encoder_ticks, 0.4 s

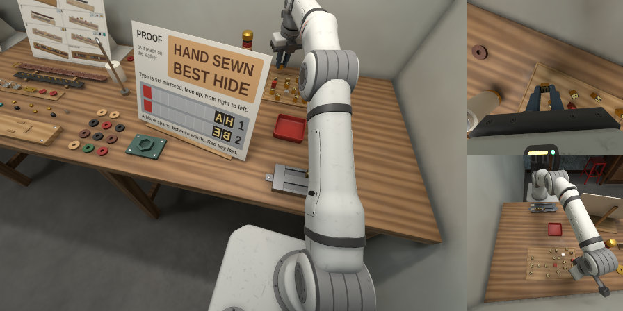R joints -15 55 39 2 79 -14, 778 205 72, 9 5 -99, 48 -88 0, 17. Torso joints 362. Base. Camera -8 171 541, 54 16 -83, 29 -96 0
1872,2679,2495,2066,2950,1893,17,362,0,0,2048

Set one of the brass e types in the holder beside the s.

1876,2501,2814,2047,2808,2071,10,362,0,0,2048
